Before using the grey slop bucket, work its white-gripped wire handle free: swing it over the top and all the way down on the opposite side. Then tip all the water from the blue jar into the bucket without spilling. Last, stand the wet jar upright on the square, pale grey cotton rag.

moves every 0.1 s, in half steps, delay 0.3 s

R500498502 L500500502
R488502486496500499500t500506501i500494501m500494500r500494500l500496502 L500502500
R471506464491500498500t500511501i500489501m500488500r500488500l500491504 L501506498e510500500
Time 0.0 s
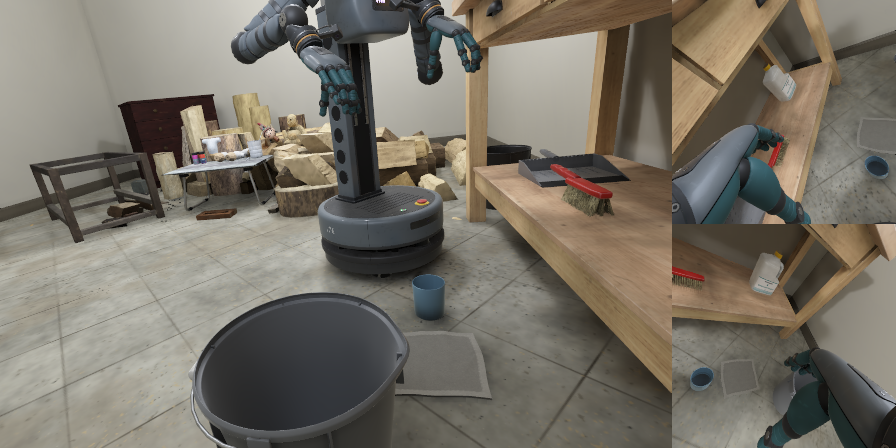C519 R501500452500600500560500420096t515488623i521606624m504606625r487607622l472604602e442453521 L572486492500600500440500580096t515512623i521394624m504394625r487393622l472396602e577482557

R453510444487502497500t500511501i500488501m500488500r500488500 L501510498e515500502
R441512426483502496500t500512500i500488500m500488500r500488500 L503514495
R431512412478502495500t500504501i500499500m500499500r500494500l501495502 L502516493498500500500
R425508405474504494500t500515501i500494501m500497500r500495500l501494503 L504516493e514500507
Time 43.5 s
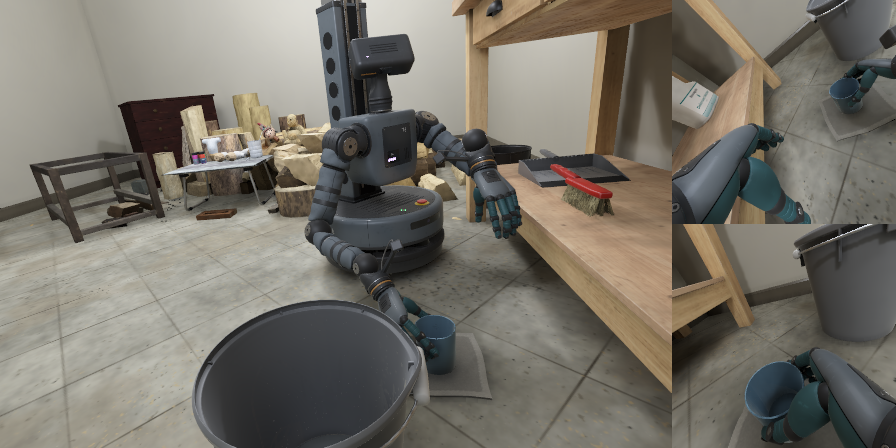C519 R537619409574562476469500405079t515500625i521598627m504591626r488591622l472593608e475586502 L585579457503600500493500600096t515512623i521394624m504394625r487393622l472396602e611563532

R500498500t499516501i501496501m500492500
Rt500505500i500499500m500497500
R500496500t500499500i500501500m500501500r500501500
Rt500499500i499501500r500502500l500501499
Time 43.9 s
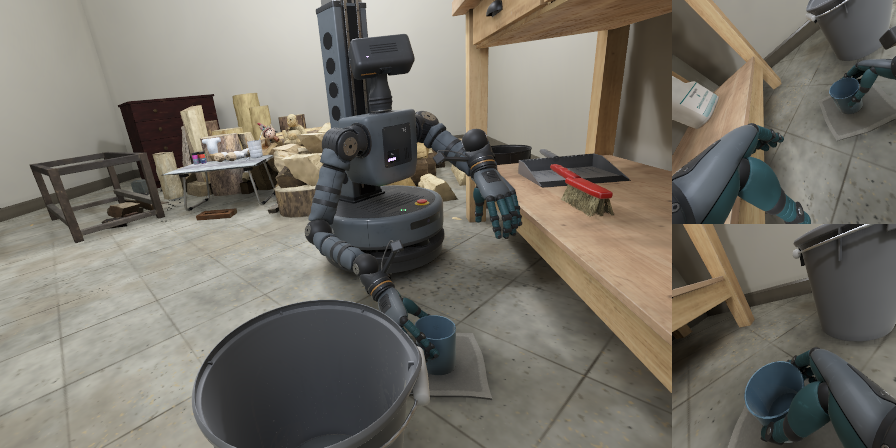C519 R537619409574563476469500405079t515500625i521598627m504591626r488591622l472593608e475586502 L585579457503600500493500600096t515512623i521394624m504394625r487393622l472396602e611563532

R494492501t500500501m500503500r500503500l500502499
R487484505t500499501i500501500m500503500r500503500l500503499
R477468508t500494500i500502500m500508500r500507500l500507497
R469454510t500492498i500504499m500513499r500513500l500509495
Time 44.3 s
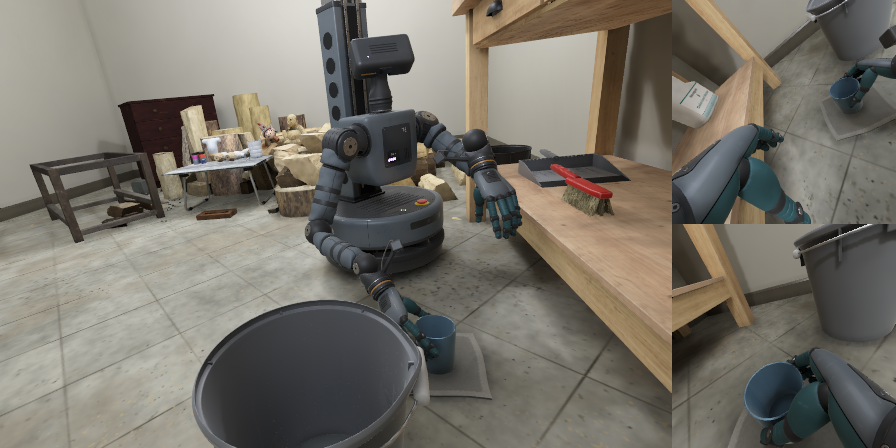C519 R536619410574563476469500405083t515497625i520599626m504592626r488592622l472593608e474586502 L585579457503600500493500600096t515512623i521394624m504394625r487393622l472396602e611563532

R467434510i500505498r500512500
R470418511t500496499i500505498
R478414510l499505497
R483420506
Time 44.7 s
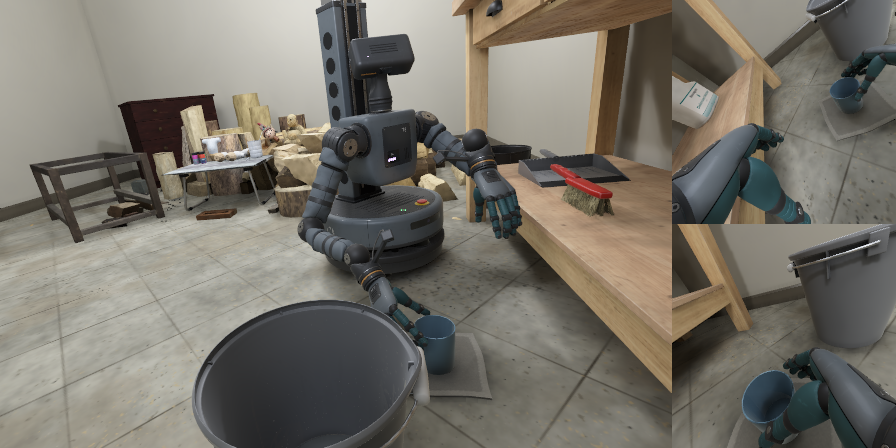C519 R530609411574563476469500405096t515490624i521602625m504604626r488605622l473600605e467583504 L585579457503600500493500600096t515512623i521394624m504394625r487393622l472396602e611563532

R489432505l499504498e475478483
R495448503e482482484
R498472500
hold
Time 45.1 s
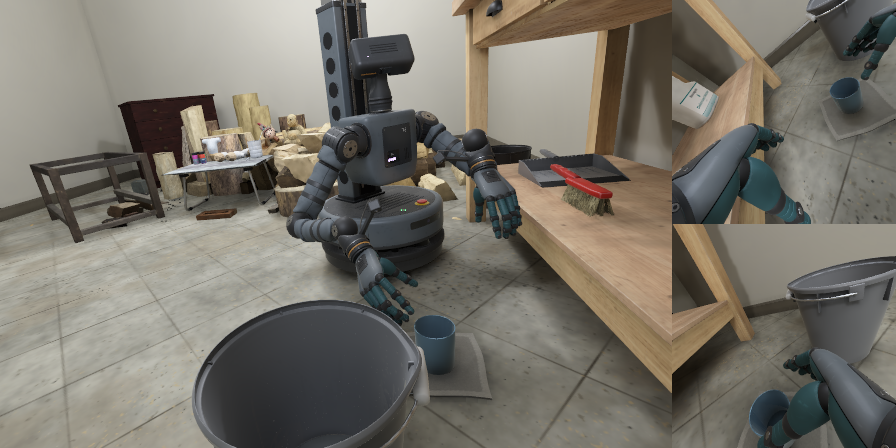C519 R526594413574563476469500405096t515488623i520601626m504606625r488607622l473601604e462579503 L585579457503600500493500600096t515512623i521394624m504394625r487393622l472396602e611563532

hold
hold
R500498502
Ri501505499
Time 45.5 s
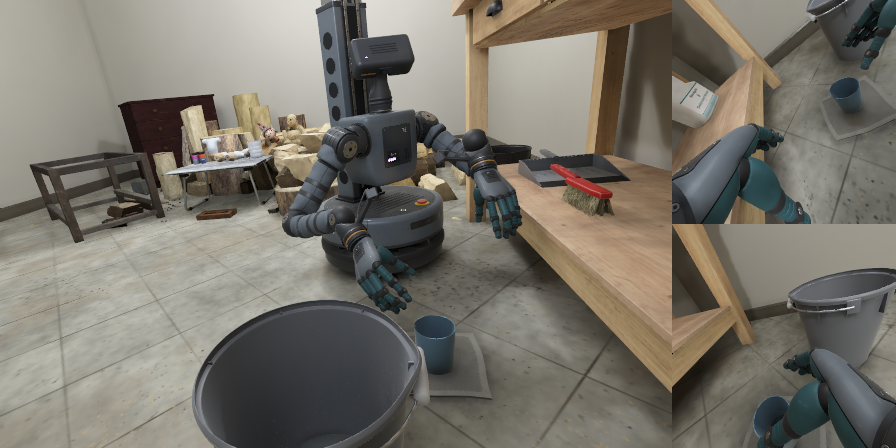C519 R525589413574563476469500405096t515488623i520601626m504606625r488607622l472604602e459577501 L585579457503600500493500600096t515512623i521394624m504394625r487393622l472396602e611563532

hold
hold
hold
hold
